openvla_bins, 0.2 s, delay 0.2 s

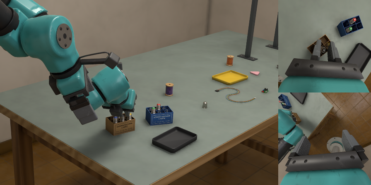R -119 22 1048, 33 71 63, 15 61 -77, 94. L -50 51 1428, 13 41 90, 97 11 -20, 23. Camera 675, 4 -92 -39

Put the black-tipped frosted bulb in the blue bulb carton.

128 128 128 128 128 128 255 128 128 128 128 128 128 61
